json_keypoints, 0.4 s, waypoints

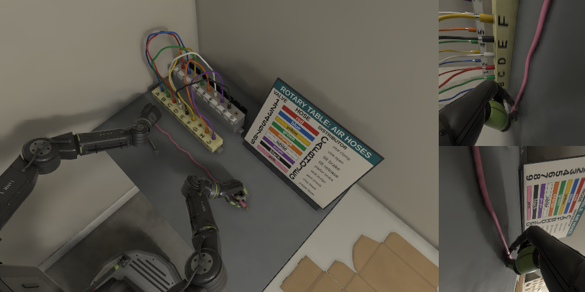R 615 -223 13, -11 -72 -68, 99 -16 1, 3, tips 14 33 125, 15 60 127, 7 44 74, -10 40 66, -21 39 59. L 702 308 12, 15 72 -68, -98 20 -1, 0, tips 15 -36 122, 16 -58 124, 7 -45 65, -10 -42 58, -22 -41 52. Base. Camera 364 -280 1034, 35 23 -91, 57 -82 1
{"right": {"points": [627.6, -136.0, 94.7, 603.2, -221.0, 12.8, 626.1, -224.6, 13.0], "thumb": [14.5, 33.5, 125.1], "index": [15.4, 59.7, 126.6], "middle": [6.5, 43.5, 73.9], "ring": [-9.8, 40.0, 66.1], "little": [-21.5, 39.3, 59.3]}, "left": {"points": [683.7, 221.2, 93.4, 691.6, 309.6, 12.0, 711.6, 305.6, 12.1], "thumb": [14.7, -35.9, 122.4], "index": [16.2, -58.1, 123.6], "middle": [6.7, -44.5, 64.9], "ring": [-10.3, -41.7, 57.9], "little": [-21.7, -41.4, 52.5]}, "base": [0.0, 0.0, 0.000]}

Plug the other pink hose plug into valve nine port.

{"right": {"points": [627.4, -132.9, 96.2, 604.1, -217.9, 14.1, 623.9, -221.0, 14.2], "thumb": [19.7, 71.5, 105.1], "index": [23.5, 21.4, 103.9], "middle": [6.5, 43.6, 71.0], "ring": [-9.8, 40.0, 63.1], "little": [-20.5, 39.3, 56.3]}, "left": {"points": [683.3, 217.8, 96.9, 691.1, 306.0, 15.4, 711.1, 302.0, 15.5], "thumb": [19.8, -67.2, 106.6], "index": [22.0, -27.4, 106.6], "middle": [6.7, -44.7, 63.9], "ring": [-10.3, -42.7, 55.9], "little": [-21.7, -41.5, 50.9]}, "base": [0.1, 0.0, 0.000]}
